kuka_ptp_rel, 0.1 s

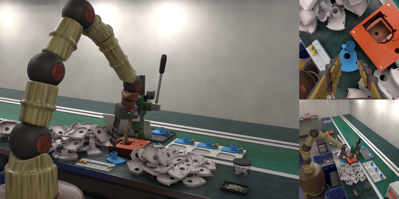R joints 8 17 10 108 20 46 -81, 561 -6 104, 3 24 -97, 86 -50 -10, 44. Torso joints 71. Base. Camera -725 -763 596, 89 42 -20, 43 -90 3

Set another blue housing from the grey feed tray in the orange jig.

PTP_REL {A1 1.09, A2 0.91, A3 0.35, A4 -1.14, A5 2.07, A6 2.06, A7 -9.21}
